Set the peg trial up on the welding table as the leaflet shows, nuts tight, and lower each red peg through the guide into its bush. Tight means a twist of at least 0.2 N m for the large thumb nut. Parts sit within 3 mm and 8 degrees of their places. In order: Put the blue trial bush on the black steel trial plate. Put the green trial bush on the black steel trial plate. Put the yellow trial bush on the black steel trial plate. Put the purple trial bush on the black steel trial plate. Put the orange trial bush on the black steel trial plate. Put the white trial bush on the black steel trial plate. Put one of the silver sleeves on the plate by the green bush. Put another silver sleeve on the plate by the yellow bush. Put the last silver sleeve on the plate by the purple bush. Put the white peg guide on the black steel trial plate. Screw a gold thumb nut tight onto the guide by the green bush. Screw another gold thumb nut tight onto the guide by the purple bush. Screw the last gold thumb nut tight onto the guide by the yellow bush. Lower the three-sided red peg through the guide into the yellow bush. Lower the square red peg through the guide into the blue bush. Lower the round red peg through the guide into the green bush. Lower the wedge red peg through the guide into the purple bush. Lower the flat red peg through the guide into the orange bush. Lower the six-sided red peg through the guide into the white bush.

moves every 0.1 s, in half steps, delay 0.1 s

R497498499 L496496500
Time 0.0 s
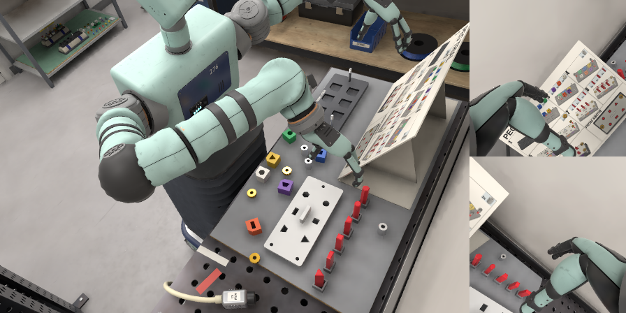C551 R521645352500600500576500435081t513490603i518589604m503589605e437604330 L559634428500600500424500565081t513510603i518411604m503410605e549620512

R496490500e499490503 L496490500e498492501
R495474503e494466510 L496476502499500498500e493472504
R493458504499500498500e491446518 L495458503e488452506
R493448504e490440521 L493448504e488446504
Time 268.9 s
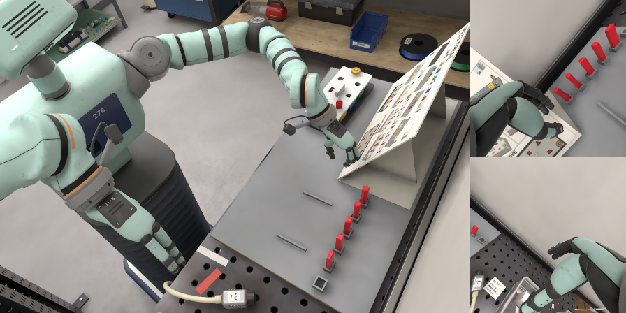C551 R448616305500600500576500435081t513490603i518589604m503589605e358583300 L530684382502600501420501560026t512480605i518441605m503441605e487644469

L478498399498496501500
L480496398498496501500
L480496398
L480498403497496499500
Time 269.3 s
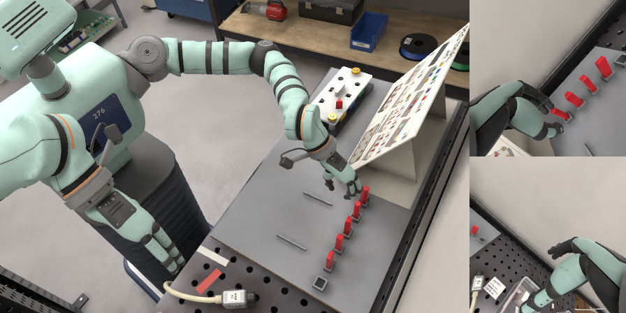C551 R448616305500600500576500435081t513490603i518589604m503589605e358583300 L526684359500600501418499558026t512480605i518441605m503441605e490648448

L480498407497496499500
L484498425
L490498449500498500500
L494498474
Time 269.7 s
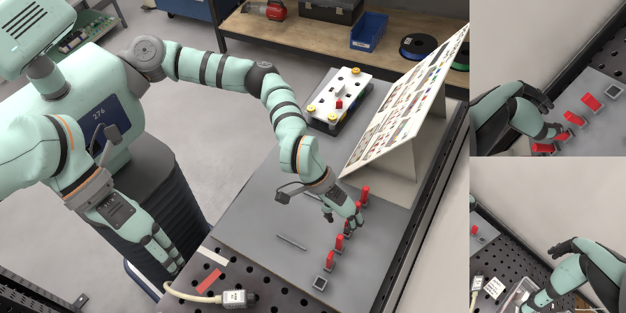C551 R447616305500600500576500435081t513490603i518589604m503589605e358583300 L523684340500600501417499556026t512480605i518441605m503441605e488649427

L496496493497500499500
hold
hold
hold
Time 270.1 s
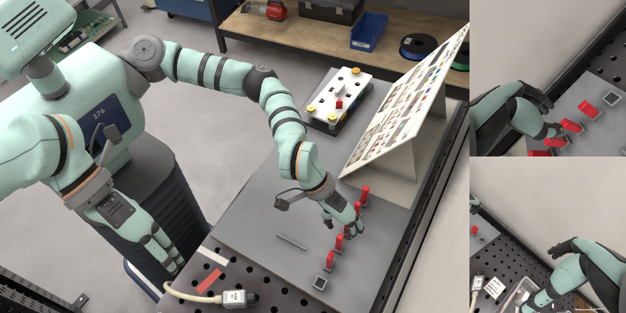C551 R447616305500600500576500435081t513490603i518589604m503589605e358583300 L522684338500600500417500556026t512480605i518441605m503441605e487648424

hold
L499498503
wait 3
L499504503
L501512502
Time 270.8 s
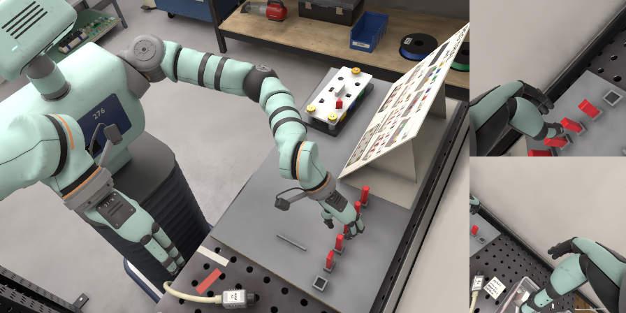C551 R447616305500600500576500435081t513490603i518589604m503589605e358583300 L523684338500600500417500556026t512480605i518441605m503441605e487649424

L501522502
L501530502
L499532503
L499530503t500497500i500502500m500503500
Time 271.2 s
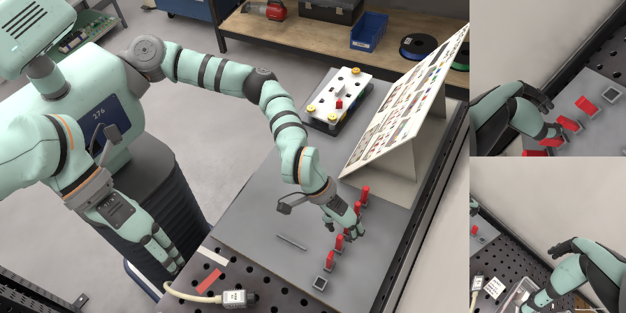C551 R447616305500600500576500435081t513490603i518589604m503589605e358583300 L523689338500600500417500556026t512480605i518441605m503441605e486651424

L498520501t501495499i500501500m500501500
L498512501t501494499i500502500
L496504502t500499500i500501500m500501500
Lt500498500i500502500
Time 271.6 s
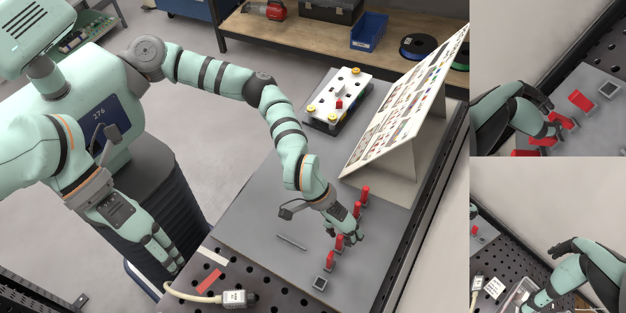C551 R447616305500600500576500435081t513490603i518589604m503589605e358583300 L524695338500600500417500556021t513476604i518442605m504442605e486654424

Lt500501500m500502500
L498496501t500498500i500502500
Lt500497500
Lt500496500i500504500m500505500
Lt500496500i500504500
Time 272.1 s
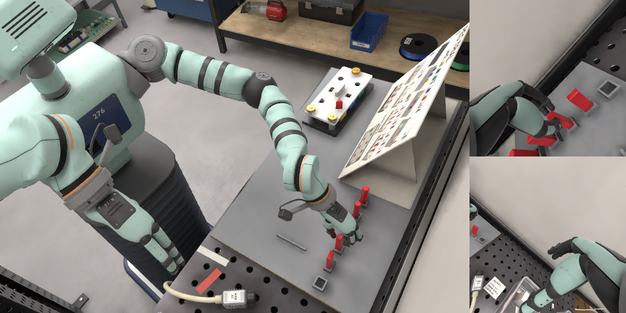C551 R447616305500600500576500435081t513490603i518589604m503589605e358583300 L523695338500600500417500556017t513474604i518445605m504444605e486654424

Lt500496500i500505500m500505500
Lt500496500i500505500m500505500
Lt500499500i500501500m500501500
Lt500496498i500501499
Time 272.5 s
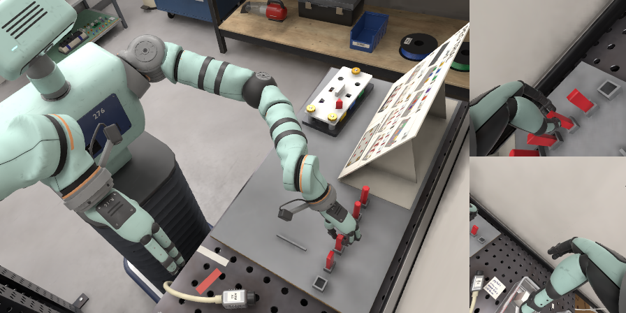C551 R447616305500600500576500435081t513490603i518589604m503589605e358583300 L523695338500600500417500556010t513472605i518449606m503449606e486654424

Lt500496498m500500499
L498494501t500494498i500504499m500503499
L498490501t500495499
L496482502
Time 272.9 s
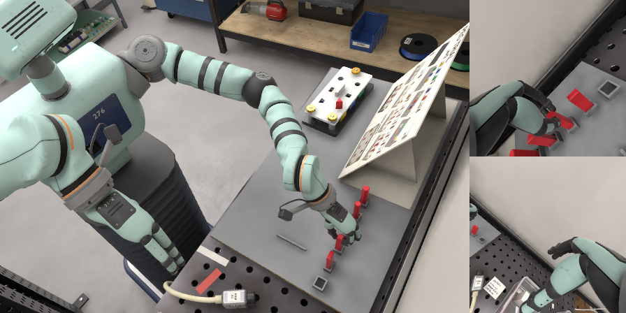C551 R448616305500600500576500435081t513490603i518589604m503589605e358583300 L523695338500600500417500556010t513471604i518449605m503448605e486654424

L496474502
L498468501
L499466503
L499466503
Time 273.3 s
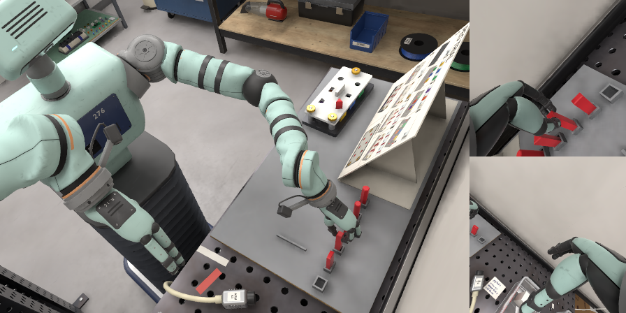C551 R447616305500600500576500435081t513490603i518589604m503589605e358583300 L523690338500600500417500556010t513472605i518450605m503449606e486652424

L498472501
L496482502
hold
hold
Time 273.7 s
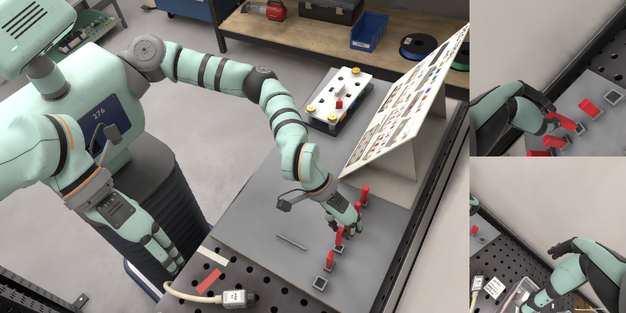C551 R447616305500600500576500435081t513490603i518589604m503589605e358583300 L523685338500600500417500556010t513472605i518450605m503449606e487650424

hold
L498490501
L498478501
L497462504
L497452508
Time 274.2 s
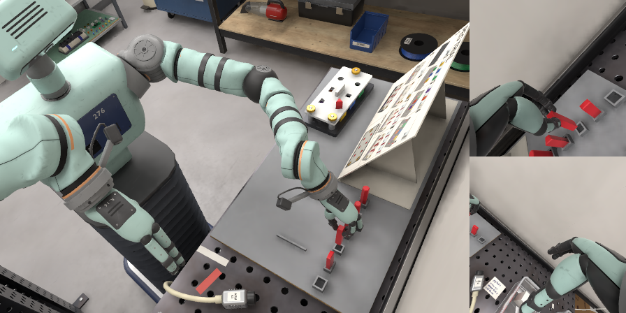C551 R448616305500600500576500435081t513490603i518589604m503589605e358583300 L523683338500600500417500556010t513472605i518450605m503449606e487649424

L500450522e508472516
L503454541
L506468564500502500500
L508482586
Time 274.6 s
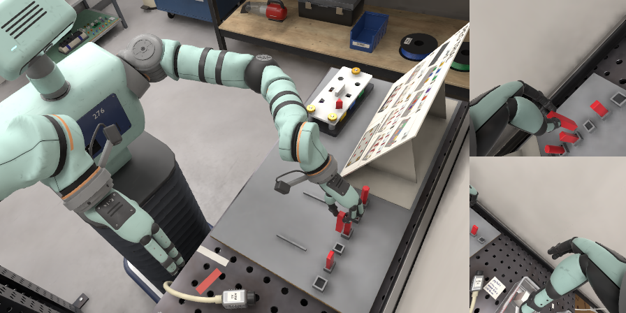C551 R447616305500600500576500435081t513490603i518589604m503589605e358583300 L524673343500600500417500556010t513472605i518450605m503449606e489643428

L510490600501502502500
L511494606501502502500
L512496608501502502500
L511498609501502502500
